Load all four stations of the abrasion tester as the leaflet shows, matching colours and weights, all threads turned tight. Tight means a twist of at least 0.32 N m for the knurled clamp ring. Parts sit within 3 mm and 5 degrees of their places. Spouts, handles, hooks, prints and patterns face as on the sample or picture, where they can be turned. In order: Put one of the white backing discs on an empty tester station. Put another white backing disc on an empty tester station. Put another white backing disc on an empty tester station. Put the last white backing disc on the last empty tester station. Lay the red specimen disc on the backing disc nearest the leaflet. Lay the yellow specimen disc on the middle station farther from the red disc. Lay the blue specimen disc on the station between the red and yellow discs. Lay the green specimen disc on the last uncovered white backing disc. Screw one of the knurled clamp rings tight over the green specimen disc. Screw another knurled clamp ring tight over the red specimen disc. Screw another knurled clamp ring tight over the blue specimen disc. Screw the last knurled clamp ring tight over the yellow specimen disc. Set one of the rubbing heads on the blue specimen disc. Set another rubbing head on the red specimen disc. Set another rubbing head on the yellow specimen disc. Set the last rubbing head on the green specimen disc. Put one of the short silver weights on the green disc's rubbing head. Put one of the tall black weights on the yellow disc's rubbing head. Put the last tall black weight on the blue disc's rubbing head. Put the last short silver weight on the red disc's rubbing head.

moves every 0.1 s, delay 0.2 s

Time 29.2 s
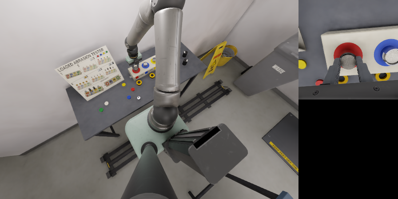C568 R471665389500600500585500553031e512537348

hold
hold
hold
R494494493
R487489485
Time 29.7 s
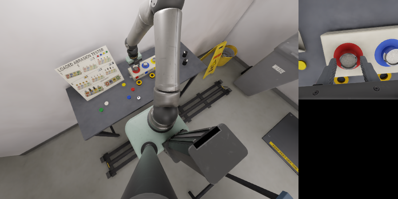C568 R471665389500600500585500553047e512537348

R478489473
R472493464
R468496460e480490486
R467498458e479493487
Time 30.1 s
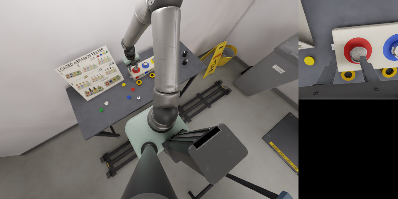C568 R465662382500600500585500553047e508534344

R467500458
R466502458
R466503459
R466504458
